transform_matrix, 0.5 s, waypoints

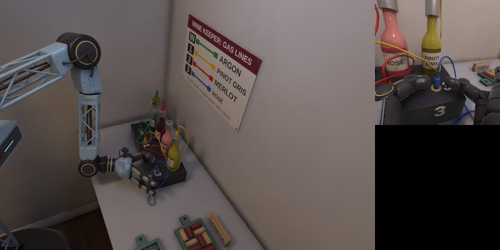R 654 279 96, 99 10 -9, 10 -99 2, 29, tips 0 -27 157, 30 122 159, 0 25 160, -30 122 159. Base. Camera 677 -432 942, 10 76 -64, 99 -3 12
matrix: 0.083 0.104 0.991 0.654 0.029 -0.994 0.102 0.279 0.996 0.020 -0.086 0.096; gripper: 0.029; thumb: 0.000 -0.027 0.157; index: 0.030 0.122 0.159; middle: 0.000 0.025 0.160; ring: -0.030 0.122 0.159
base: 0.000 0.000 0.000

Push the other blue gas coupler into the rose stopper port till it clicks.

matrix: 0.260 -0.048 0.964 0.554 0.033 -0.998 -0.058 0.282 0.965 0.047 -0.258 0.106; gripper: 0.066; thumb: 0.000 -0.046 0.172; index: 0.030 0.124 0.157; middle: 0.000 0.044 0.173; ring: -0.030 0.126 0.156
